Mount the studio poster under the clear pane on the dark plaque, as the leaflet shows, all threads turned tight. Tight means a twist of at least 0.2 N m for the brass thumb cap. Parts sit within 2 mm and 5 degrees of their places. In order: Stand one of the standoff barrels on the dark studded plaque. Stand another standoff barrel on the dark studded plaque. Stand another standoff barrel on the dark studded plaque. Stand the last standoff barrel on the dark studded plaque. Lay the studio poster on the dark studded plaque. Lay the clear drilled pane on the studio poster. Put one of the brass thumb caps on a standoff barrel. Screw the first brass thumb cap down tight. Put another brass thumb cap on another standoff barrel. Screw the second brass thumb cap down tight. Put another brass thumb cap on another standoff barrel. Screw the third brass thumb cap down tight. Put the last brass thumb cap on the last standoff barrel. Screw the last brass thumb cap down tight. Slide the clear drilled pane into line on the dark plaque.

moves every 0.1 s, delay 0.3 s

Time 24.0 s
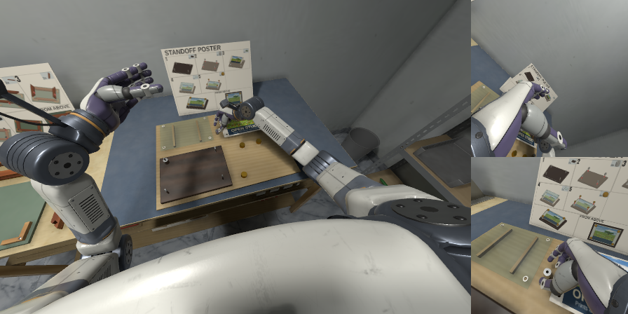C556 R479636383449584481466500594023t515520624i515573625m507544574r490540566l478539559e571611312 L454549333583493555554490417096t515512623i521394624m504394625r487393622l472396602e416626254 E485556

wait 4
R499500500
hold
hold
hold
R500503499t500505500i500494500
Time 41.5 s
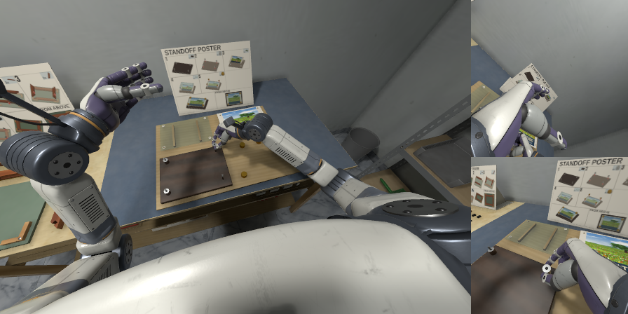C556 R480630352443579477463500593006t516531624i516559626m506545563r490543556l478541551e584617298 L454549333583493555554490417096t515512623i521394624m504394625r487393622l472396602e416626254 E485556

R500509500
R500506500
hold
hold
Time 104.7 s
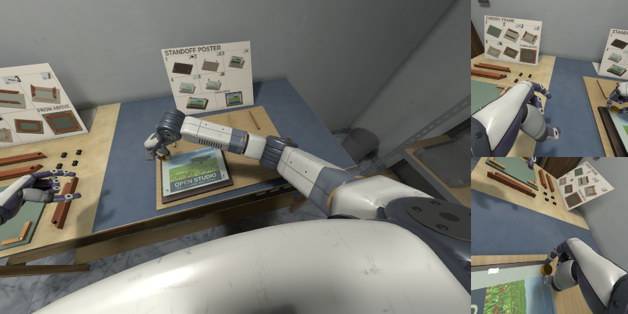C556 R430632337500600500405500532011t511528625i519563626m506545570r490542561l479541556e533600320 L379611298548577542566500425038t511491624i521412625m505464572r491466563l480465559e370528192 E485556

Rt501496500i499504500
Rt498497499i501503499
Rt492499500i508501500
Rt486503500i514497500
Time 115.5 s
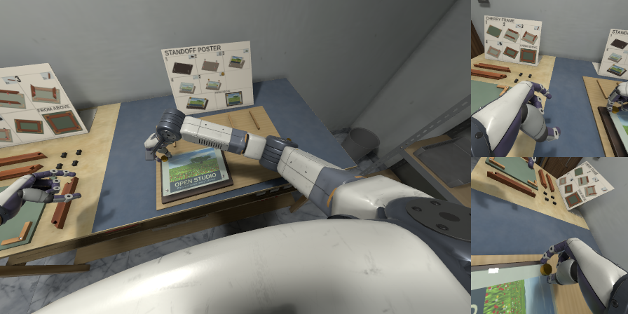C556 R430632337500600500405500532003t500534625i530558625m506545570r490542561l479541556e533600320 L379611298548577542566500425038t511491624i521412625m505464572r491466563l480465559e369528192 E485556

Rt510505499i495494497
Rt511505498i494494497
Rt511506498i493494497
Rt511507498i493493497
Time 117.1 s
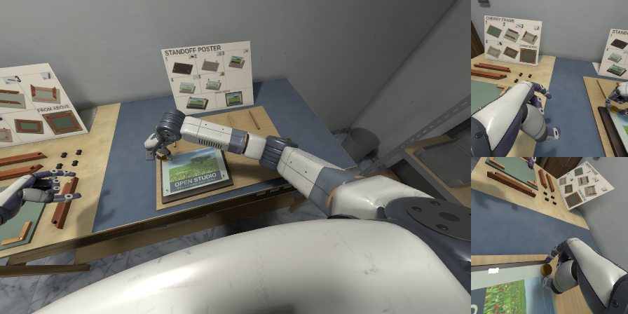C556 R430632337500600500405500532016t508524625i523566626m506545570r490542561l479541556e533600320 L379611298548577542566500425038t511491624i521412625m505464572r491466563l480465559e370528192 E485556

Rt508511499i494490497
Rt509506500i495493498
Rt509505500
Rt509505499i495494498
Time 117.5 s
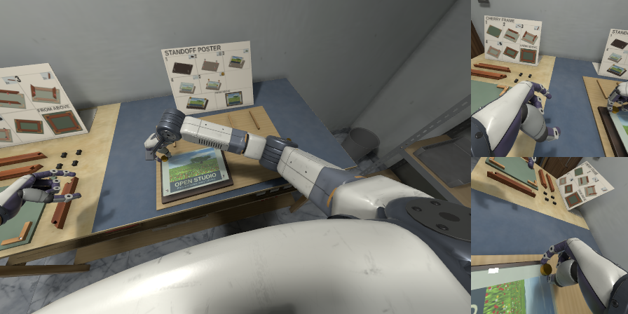C556 R430632337500600500405500532002t501534624i529557625m506545570r490542561l479541556e533600320 L379611298548577542566500425038t511491624i521412625m505464572r491466563l480465559e369528192 E485556

Rt510505499i494494498
Rt511506498i494494497
Rt511507498i493494497
Rt511508498i494493497
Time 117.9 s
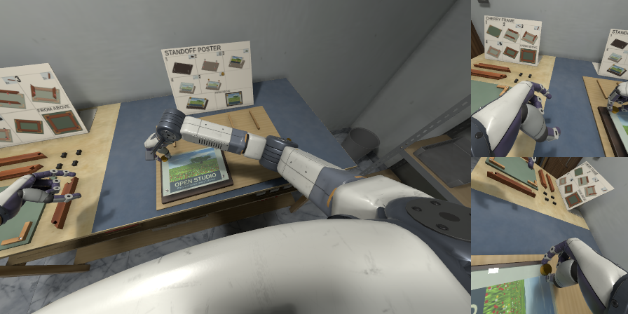C556 R429632337500600500405500532005t504532625i527559625m506545570r490542561l479541556e533600320 L379611298548577542566500425038t511491624i521412625m505464572r491466563l480465559e369528192 E485556

Rt510509497i494492497
Rt509510497
Rt504500500i497501500
Rt503497500i499504500
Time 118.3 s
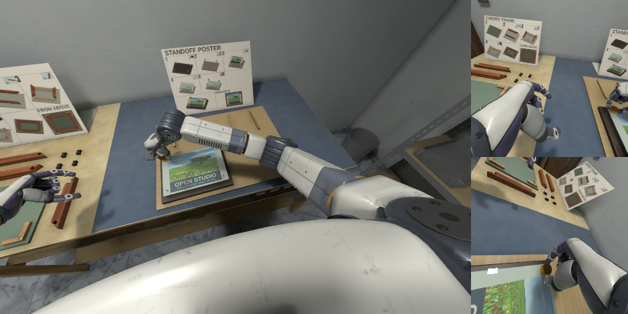C556 R430632337500600500405500532010t511528625i519562625m506545570r490542561l479541556e533600319 L379611298548577542566500425038t511491624i521412625m505464572r491466563l480465559e370528192 E485556

Rt501496500i499505500
Rt498497500i503503500
Rt490500500i509500500
Rt485504500i514496500
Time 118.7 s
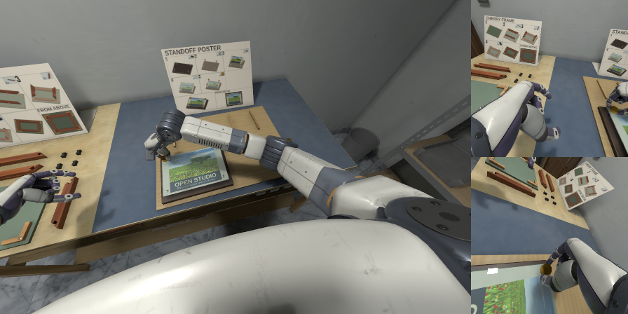C556 R430632337500600500405500532014t516526625i515565625m506545570r490542561l479541556e533600319 L379611298548577542566500425038t511491624i521412625m505464572r491466563l480465559e369528192 E485556

Rt485508500i514493500
Rt492509499i508492499
Rt501510499i500491499
Rt507511499i494490498
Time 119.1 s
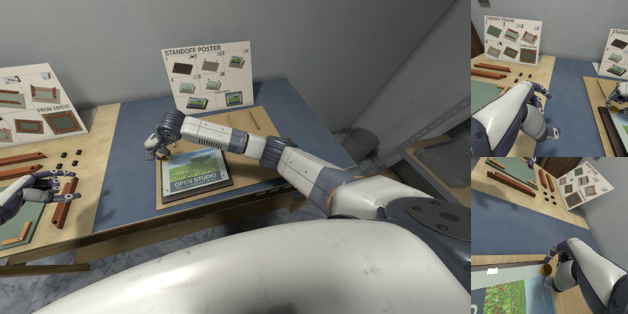C556 R430632337500600500405500532014t505526625i526565626m506545570r490542561l479541556e533600320 L379611298548577542566500425038t511491624i521412625m505464572r491466563l480465559e370528192 E485556

Rt508509499i493490497
Rt509505500i495493498
Ri495494498
Rt510505499i495494497
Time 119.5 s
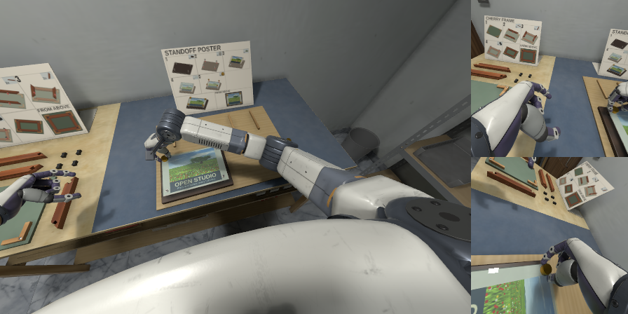C556 R430632337500600500405500532002t501534625i529557625m506545570r490542561l479541556e533600320 L379611298548577542566500425038t511491624i521412625m505464572r491466563l480465559e369528192 E485556

Rt511506498i494494497
Rt512506498i494494497
Rt511507498i493493497
Rt511509498i494492497
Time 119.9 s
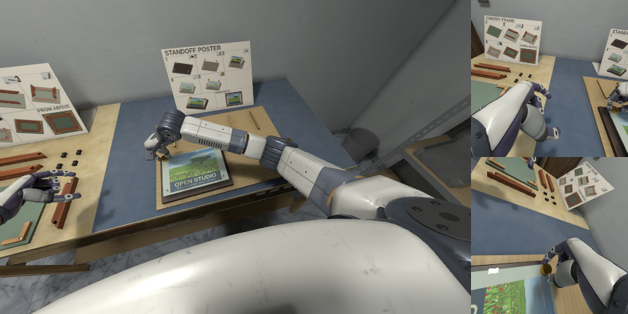C556 R430632337500600500405500532005t504532625i526559626m506545570r490542561l479541556e533600320 L379611298548577542566500425038t511491624i521412625m505464572r491466563l480465559e369528192 E485556

Ri496491497
Rt508511497
Rt503498499i498502500
Rt503496499i499505500
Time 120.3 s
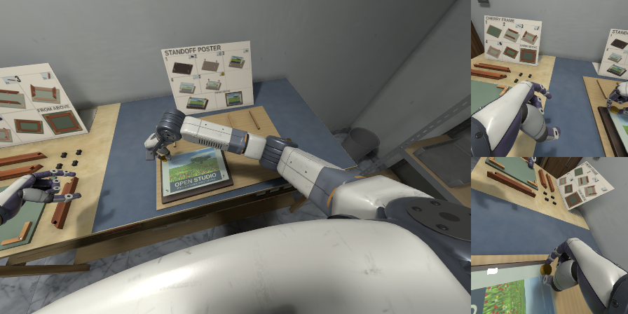C556 R430632337500600500405500532011t512528625i517563626m506545570r490542561l479541556e533600319 L379611298548577542566500425038t511491624i521412625m505464572r491466563l480465559e370528192 E485556

R500500499t500496500i500505500
Rt493498500i506502500
Rt486502500i512498500
Rt484507500i515493500
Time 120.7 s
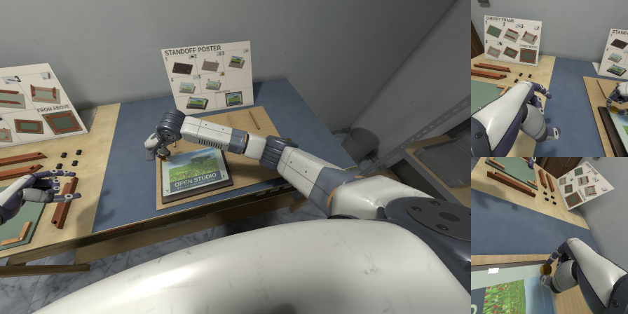C556 R430632337500600500405500532015t516526624i515566626m506545570r490542561l479541556e533600319 L379611298548577542566500425038t511491624i521412625m505464572r491466563l480465559e369528192 E485556

Rt489509500i511492500
Rt497509500i503491499
Rt505510500i496490498
Rt508510499i493490497
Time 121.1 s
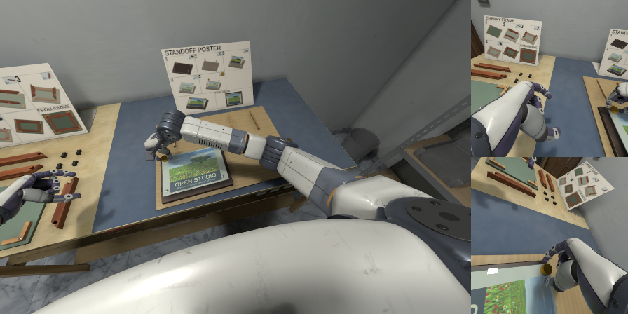C556 R430632337500600500405500532012t502528625i529563626m506545570r490542561l479541556e533600320 L379611298548577542566500425038t511491624i521412625m505464572r491466563l480465559e369528192 E485556

Rt509506500i495493498
Ri495494498
Rt510505499i495494497
Rt510505498i494494497
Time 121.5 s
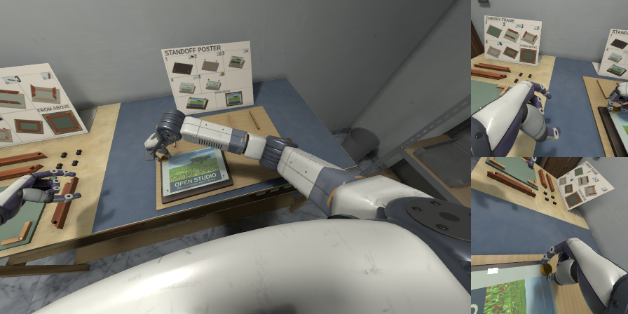C556 R430632337500600500405500532002t501534625i528557625m506545570r490542561l479541556e533600320 L379611298548577542566500425038t511491624i521412625m505464572r491466563l480465559e369528192 E485556

Rt511506498i494494497
Rt511507498i493493497
Rt511508498i494492497
Rt510510497i495492497
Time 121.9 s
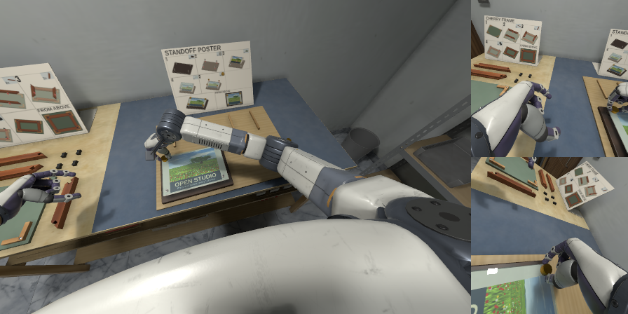C556 R430632337500600500405500532007t505531625i525560626m506545570r490542561l479541556e533600320 L379611298548577542566500425038t511491624i521412625m505464572r491466563l480465559e370528192 E485556

Rt509510497
Rt504499500i498501500
Rt503496500i499504500
Rt501496500i499505500
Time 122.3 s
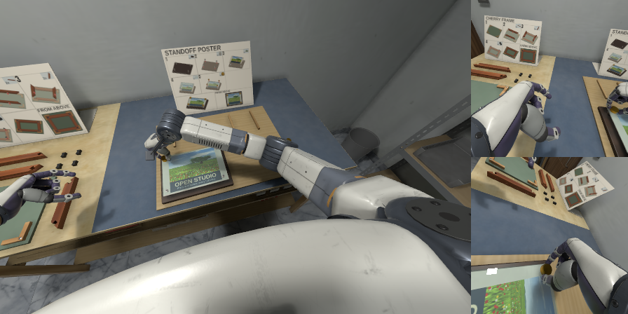C556 R430632337500600500405500532011t513528625i516563626m506545570r490542561l479541556e533600320 L379611298548577542566500425038t511491624i521412625m505464572r491466563l480465559e370528192 E485556

Rt496497500i503503500
Rt489501500i510500500
Rt484505500i515495500
Rt485508499i513492499
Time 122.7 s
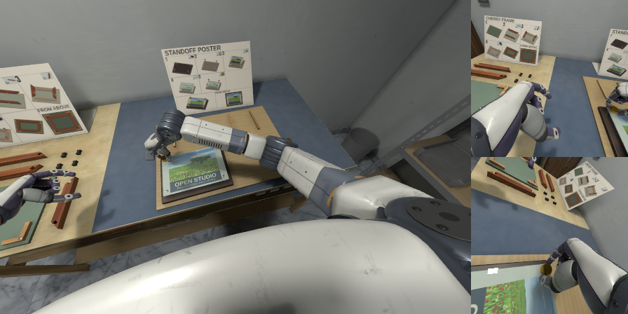C556 R430632337500600500405500532016t517525625i515567626m506545570r490542561l479541556e533600320 L379611298548577542566500425038t511491624i521412625m505464572r491466563l480465559e369528192 E485556

Rt493509499i506492499
Rt502510499i498491498
Rt508511500i494490498
Rt510507500
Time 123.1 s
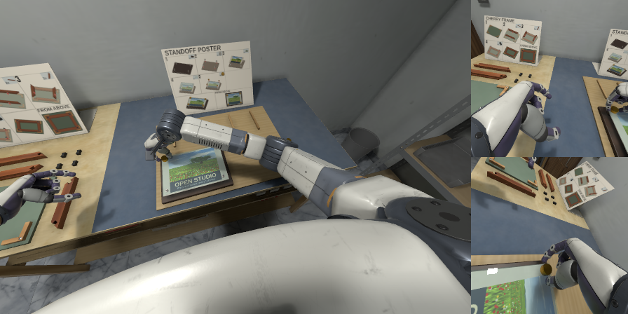C556 R430632337500600500405500532009t500529625i531562625m506545570r490542561l479541556e533600320 L379611298548577542566500425038t511491624i521412625m505464572r491466563l480465559e369528192 E485556

Rt509505500
Rt509505499i495494498
Rt510505499i494494497
Rt510506498i493494497
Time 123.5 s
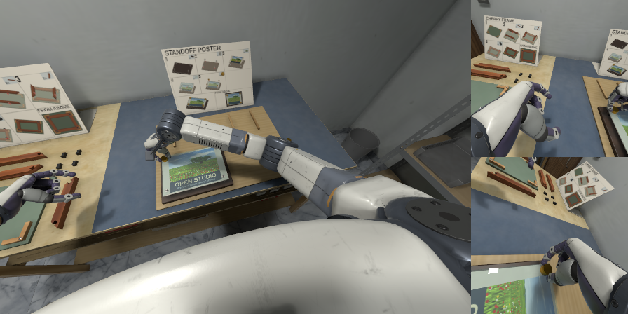C556 R430632337500600500405500532002t502534625i528557625m506545570r490542561l479541556e533600320 L379611298548577542566500425038t511491624i521412625m505464572r491466563l480465559e369528192 E485556

Rt511507498i493494497
Rt512508498i494493497
Rt511509497i495492497
Rt509510497i497491497
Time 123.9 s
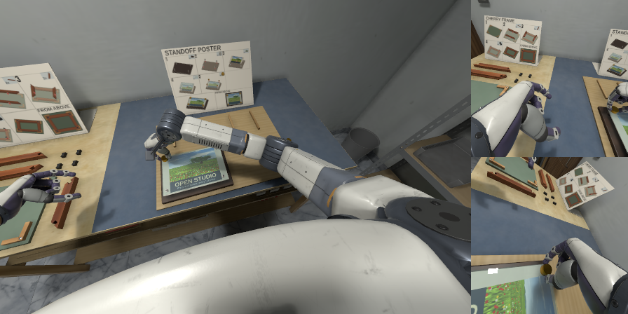C556 R430632337500600500405500532007t506530625i523561626m506545570r490542561l479541556e533600320 L379611298548577542566500425038t511491624i521412625m505464572r491466563l480465559e370528192 E485556

Rt504500500i497500500
Rt503497500i498503500
Rt502496500i499505500
Rt499497500i501504500
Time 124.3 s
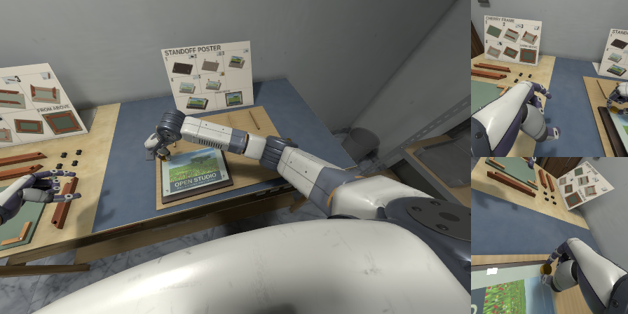C556 R430632337500600500405500532011t514528625i516563625m506545570r490542561l479541556e533600319 L379611298548577542566500425038t511491624i521412625m505464572r491466563l480465559e369528192 E485556

Rt492499500i508501500
Rt485503500i513496500
Rt484507500i514493500
Rt490509499i509492499
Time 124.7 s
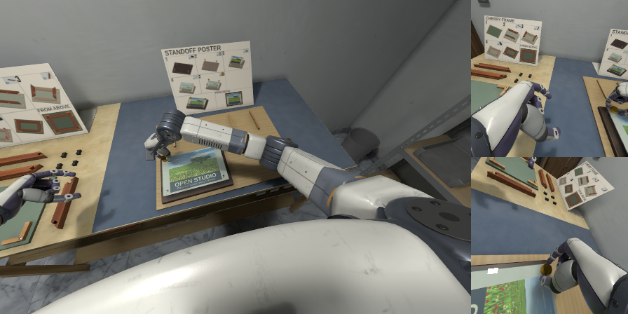C556 R430632337500600500405500532017t515524625i516568626m506545570r490542561l479541556e533600320 L379611298548577542566500425038t511491624i521412625m505464572r491466563l480465559e369528192 E485556

Rt499510499i501491499
Rt507511499i496490498
Rt509510499i494490497
Rt509506500i495493498
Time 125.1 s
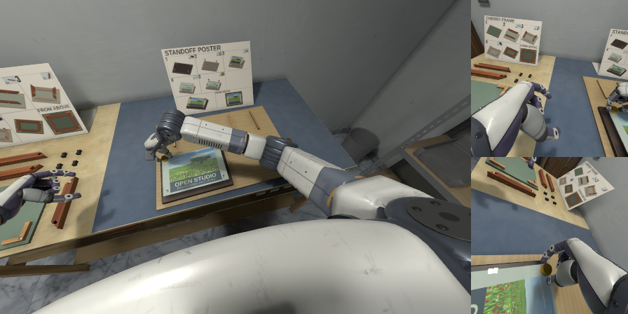C556 R430632337500600500405500532007t499531625i531560625m506545570r490542561l479541556e533600320 L379611298548577542566500425038t511491624i521412625m505464572r491466563l480465559e369528192 E485556

Rt509505500i495494498
Rt510505499i494494497
Rt511505499i494494497
Rt511506498i493494497
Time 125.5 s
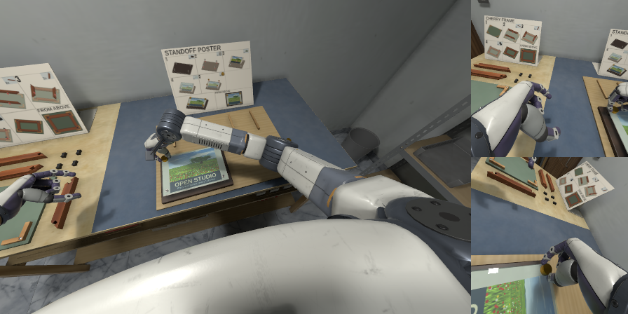C556 R430632337500600500405500532002t502534625i528557625m506545570r490542561l479541556e533600320 L379611298548577542566500425038t511491624i521412625m505464572r491466563l480465559e369528192 E485556

Rt512507498i494493497
Rt511509497i494492497
Rt510510497i496491497
hold
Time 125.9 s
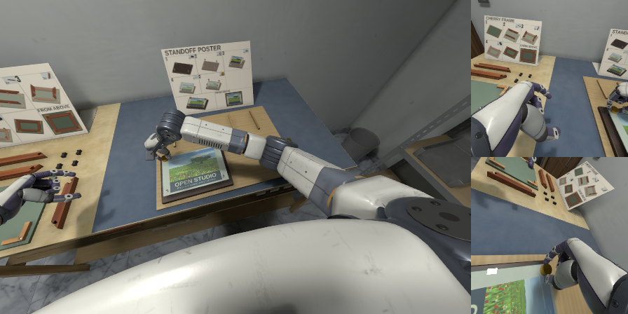C556 R430632337500600500405500532008t507530625i522561626m506545570r490542561l479541556e533600320 L379611298548577542566500425038t511491624i521412625m505464572r491466563l480465559e370528192 E485556

Rt503499500i498502500
Rt502496500i499505500
Rt501496500
Rt495497500i505502500
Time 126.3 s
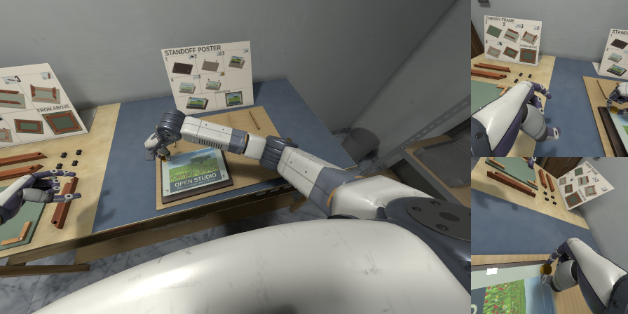C556 R430632337500600500405500532011t515528625i516563626m506545570r490542561l479541556e533600319 L379611298548577542566500425038t511491624i521412625m505464572r491466563l480465559e370528192 E485556

Rt488501500i511498500
Rt484506500i515494500
Rt488509500i512492500
Rt495509499i504492499
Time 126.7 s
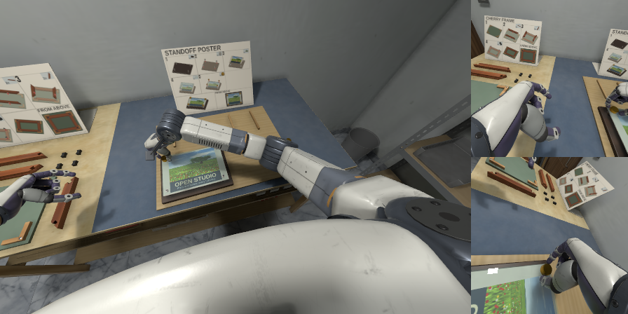C556 R430632337500600500405500532017t513524625i518567626m506545570r490542561l479541556e533600320 L379611298548577542566500425038t511491624i521412625m505464572r491466563l480465559e369528192 E485556

Rt504510499i497491498
Rt508510499i494490497
Rt509506500i495493498
Rt509505500
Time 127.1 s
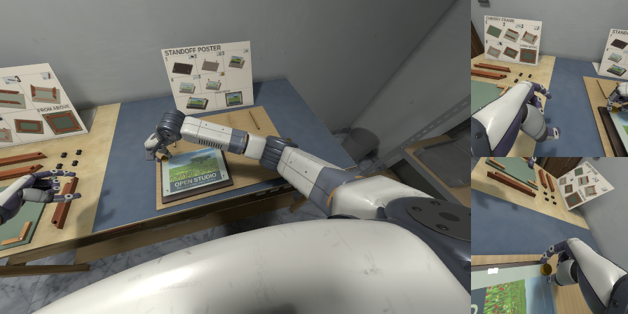C556 R430632337500600500405500532004t500533625i531559625m506545570r490542561l479541556e533600320 L379611298548577542566500425038t511491624i521412625m505464572r491466563l480465559e369528192 E485556

Ri495494498
Rt510505498i494494497
Rt511506498i493494497
Rt512507498i493494497
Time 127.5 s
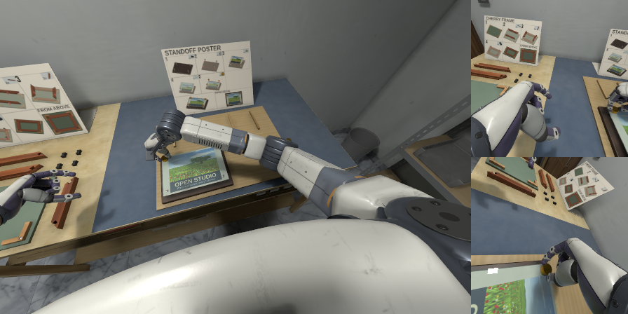C556 R430632337500600500405500532003t503533625i528558625m506545570r490542561l479541556e533600320 L379611298548577542566500425038t511491624i521412625m505464572r491466563l480465559e369528192 E485556

Rt511508498i493493497
Rt510509497
Rt509510497i497491497
Rt504500500i498500500
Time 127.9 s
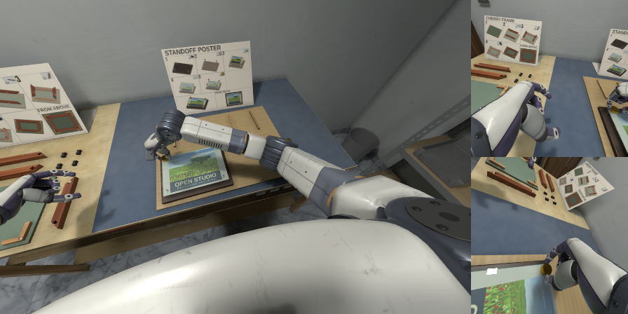C556 R430632337500600500405500532009t509529625i521562626m506545570r490542561l479541556e533600320 L379611298548577542566500425038t511491624i521412625m505464572r491466563l480465559e370528192 E485556

Rt503497500i499503500
Rt502496500i499505500
Rt497497500i502503500
Rt490499500i509501500
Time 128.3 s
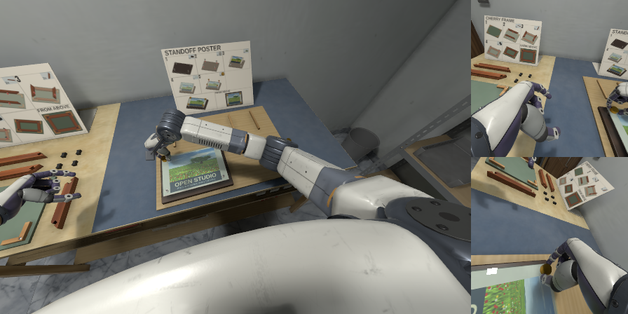C556 R430632337500600500405500532012t515527625i515564626m506545570r490542561l479541556e533600319 L379611298548577542566500425038t511491624i521412625m505464572r491466563l480465559e370528192 E485556

Rt485504500i514496500
Rt485508500i514493500
Rt492509499i508492499
Rt501510499i500491498
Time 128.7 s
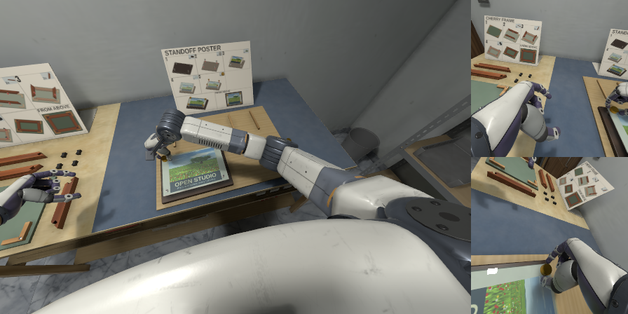C556 R430632337500600500405500532017t510524625i521567626m506545570r490542561l479541556e533600320 L379611298548577542566500425038t511491624i521412625m505464572r491466563l480465559e370528192 E485556

Rt507511499i494489498
Rt508509499i493490497
Rt509505500i495493498
Rt509505500i495494498
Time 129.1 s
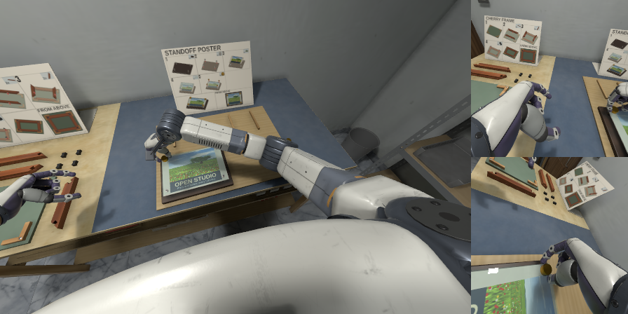C556 R430632337500600500405500532002t500534624i530557625m506545570r490542561l479541556e533600320 L379611298548577542566500425038t511491624i521412625m505464572r491466563l480465559e369528192 E485556

Rt510505499
Rt511506498i494495497
Rt512507498i494494497
Rt512507498i493493497
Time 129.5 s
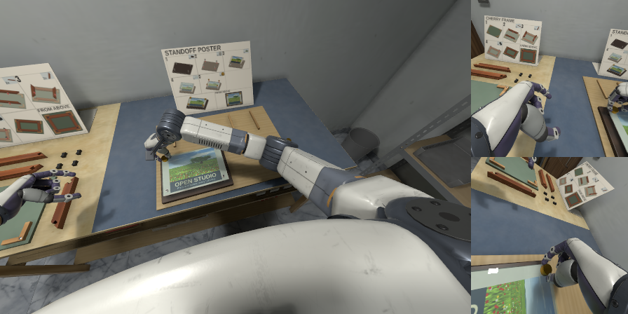C556 R430632337500600500405500532004t503532625i527558626m506545570r490542561l479541556e533600320 L379611298548577542566500425038t511491624i521412625m505464572r491466563l480465559e370528192 E485556

Rt511509498i494492497
Rt509510497
Rt507511497i498491497
Rt503498500i498502500
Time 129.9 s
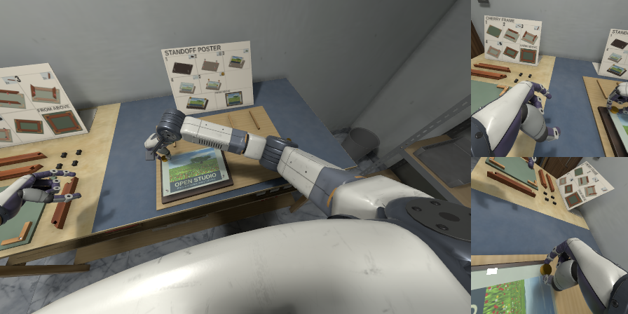C556 R430632337500600500405500532010t510529625i520562626m506545570r490542561l479541556e533600319 L379611298548577542566500425038t511491624i521412625m505464572r491466563l480465559e370528192 E485556

Rt502495500i498505500
Rt500496500i500504500
Rt493498500i506502500
Rt487503500i513498500
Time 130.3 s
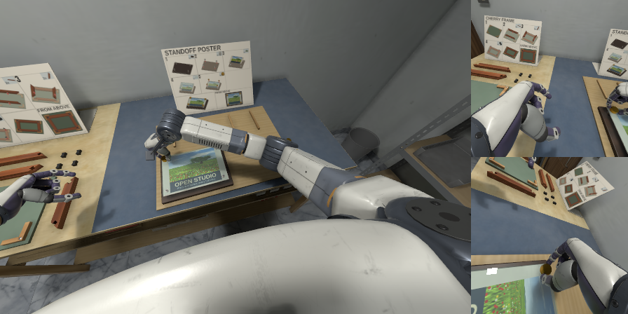C556 R430632337500600500405500532013t515527625i515564626m506545570r490542561l479541556e533600319 L379611298548577542566500425038t511491624i521412625m505464572r491466563l480465559e369528192 E485556

Rt484507500i515494500
Rt489508499i511492499
Rt497509499i503491499
Rt505510499i496490498
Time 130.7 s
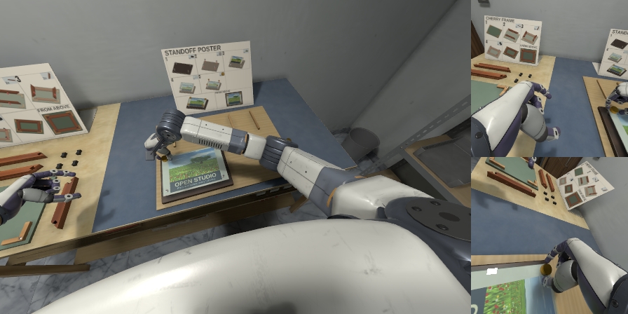C556 R430632337500600500405500532015t507525625i524566626m506545570r490542561l479541556e533600320 L379611298548577542566500425038t511491624i521412625m505464572r491466563l480465559e369528192 E485556

Rt508510499i493490497
Rt509506500i495493498
Rt509505500i495494498
Rt510505500i495494498
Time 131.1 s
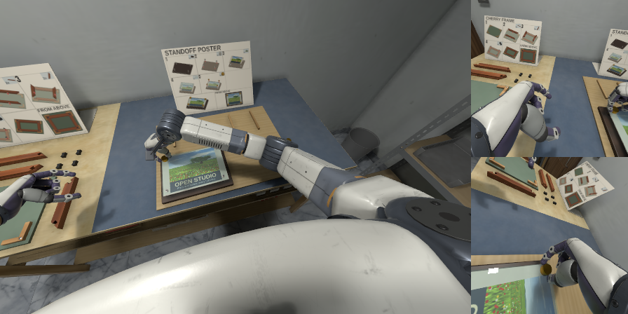C556 R430632337500600500405500532002t501534624i529557625m506545570r490542561l479541556e533600320 L379611298548577542566500425038t511491624i521412625m505464572r491466563l480465559e369528192 E485556

Rt510505499i494494497
Rt511506498i494494497
Rt511507498i493493497
Rt511508497i494492497
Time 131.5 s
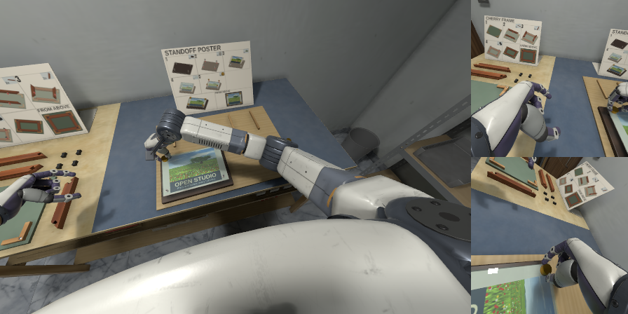C556 R430632337500600500405500532005t504532625i526559626m506545570r490542561l479541556e533600320 L379611298548577542566500425038t511491624i521412625m505464572r491466563l480465559e369528192 E485556

Rt510510497i495492497
Rt508511497
Rt504499500i498501500
Rt503496500i499504500
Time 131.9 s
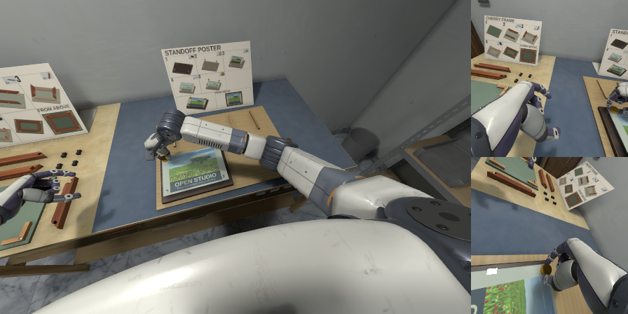C556 R430632337500600500405500532010t512528625i518562626m506545570r490542561l479541556e533600319 L379611298548577542566500425038t511491624i521412625m505464572r491466563l480465559e370528192 E485556

Rt501495500i499505500
Rt496497500i503503500
Rt489501500i510500500
Rt484506500i514495500
